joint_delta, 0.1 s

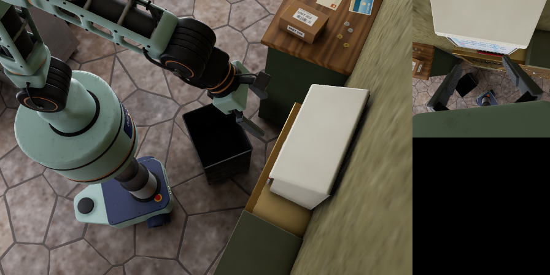R joints 18 8 -18 101 10 36 -17, 524 -328 1554, 49 -29 -82, -43 -90 6, 80. Torso joints 469. Camera 375 -599 2189, 4 37 -93, 95 -30 -8

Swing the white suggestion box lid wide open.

R442491468600421296637500
